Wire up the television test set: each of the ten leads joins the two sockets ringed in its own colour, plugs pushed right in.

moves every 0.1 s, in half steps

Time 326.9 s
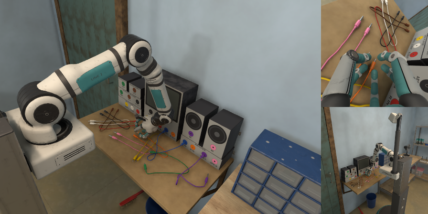C533 R484696492442573537570520569036t500473646i524492647m515521647r485521646l475492647e481561438

R504502504497496500500
hold
hold
hold
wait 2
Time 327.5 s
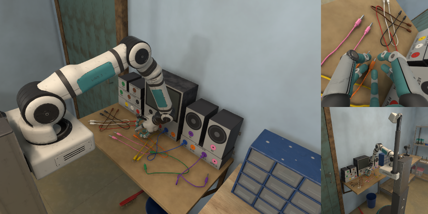C533 R484697492442573535568521570036t500473646i524492647m515521647r485521646l475492647e481562439

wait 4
R500500500t500502501i496501500m498497500r502497500l504501500
R500500503500502500500t500506501i495502500m496494500r504495500l507502500
R499500504500504500500t500509500i494502500m497496500r506492500l505502500
R499502501t500506500i494502500m497496500r503496500l506502500
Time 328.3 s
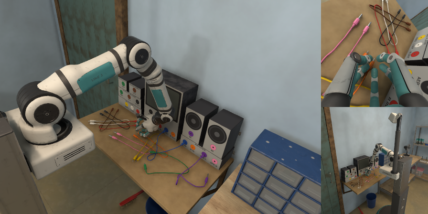C533 R484697493442573536569521569024t500480647i520494647m512517647r489516647l480494647e481563439

R499504501500502500500t500506500i495502500m497496500r503496500l505502500
R500506503500504500500t500505497i491503496m495493496r504494496l509503496
R500506503t500501500i498501500m499499500r501499500l502501500
R500508503500502500500t500500501m500499500r500500501l501500500
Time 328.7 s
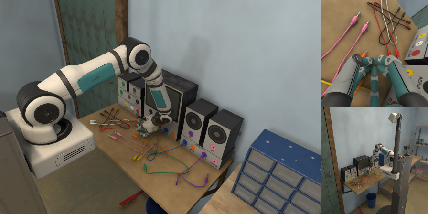C533 R484699494443573537571521567015t500484646i514496646m509512645r491512645l486496646e481564440

R500510503501502501500t500499501i502499501
R500510503501502501500m500500501
R500510500500502500500
R499512499
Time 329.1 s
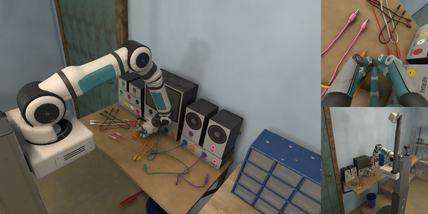C533 R484702495443573538572522566016t500484646i515495646m509513647r490513647l485495646e481566440

R499514499
R499514499
R500514497
R500516497r499498499l498502500
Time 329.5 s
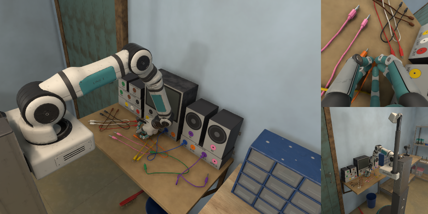C533 R484705495443573538572521566015t500484646i515495646m509513647r494514646l487493646e482569441

R499514499r497498500l498503501
R497512497l496504501
Rl495504502
Rr493500502l494504502
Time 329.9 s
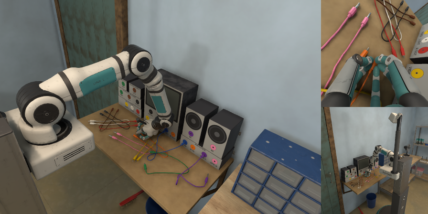C533 R485706495443573538572521566015t500484646i515495646m510513647r496514645l488492645e482571441

Rr492500502l493505502
Rr491500503l493505503
Rr490500503l493506503
R497506497l492507503
R496508499r489499503l492507503
R496510499l491508503
Rr488499503
Rr487499503l490509504
Rr486499503l489509504
Rr485498504l489510504
Rl488510504
Rr484498504l488511504
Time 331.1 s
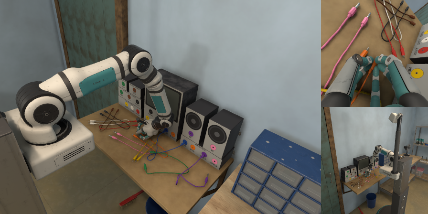C533 R485706495443573538572521567016t500484646i515495646m510513647r495514646l488492646e482571441

R496506499r483498503l487512503
R494498497r482498503l487512503
R497488497r482497503l487513503
R497480494500502500500r484496502l489513502
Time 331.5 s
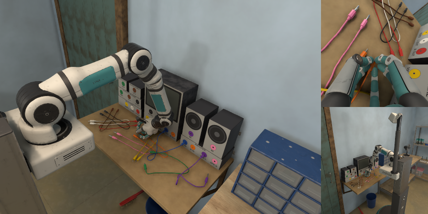C533 R484704496443573538572521566020t500484646i515495646m510513647r487516649l479495649e482569441

R497462489500508500500r487494500
R499446482500516500500r492492498l498511498
R503438472500530500500r496490496l503511496
R508438465500542500500r499487495l507510495
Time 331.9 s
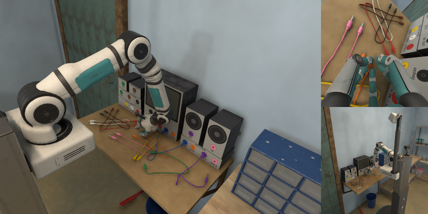C533 R485693491451573547582521552024t500484646i515495646m509513647r479518651l471499651e480557436

R516450462500546500500r501486495l510510495
R521464464501548501500r503485494l513509494
R523476464501548501500r505484493l515509493
R525484465500548500500r505485492l516509492
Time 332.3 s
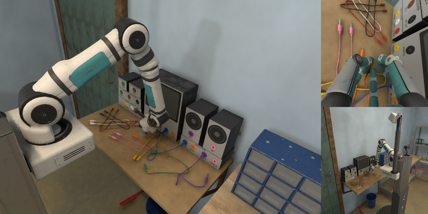C533 R490685484471573562596522519020t500484646i515495646m509513647r485516649l476497650e479545428

R525490468500548500500r505486493l516508492
R527492468501548499500r504486493l516508492
R529496469501548499500r502486494l515507492
R529498472500548500500l513508492
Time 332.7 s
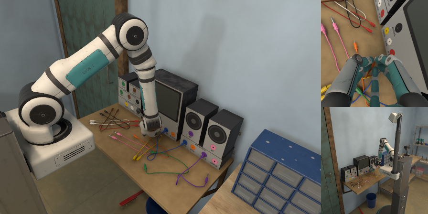C533 R497684478496572569596522483016t500484646i515495646m509513647r493513646l485494647e479540423

R532500475500548500500r499486494l512509492
R534502478500548500500r498487495
R536506479500548500500r497487495l509511493
R538510485501546499500
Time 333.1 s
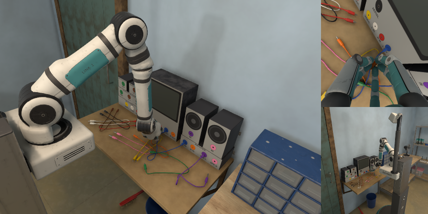C533 R506685473520572566584522450015t500484646i515495646m509513647r493513646l488492646e478540423

R543514492500546497500r496487495l507512494
R549518502499546499500l506513494
R555526517500542500500l505513495
R557532528501538499500l504514495
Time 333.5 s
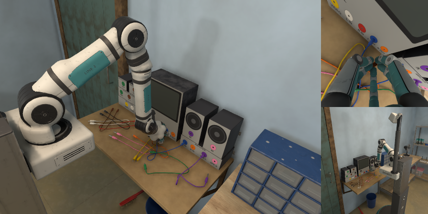C533 R518691475541572556563522426016t500484646i515495646m509513647r487509646l491498643e478544429

R550532532500528500500
R539526529500518500500r502499499l494500503
R524516519r504503500l492497505
R511506509500504497500r502502500l491497505
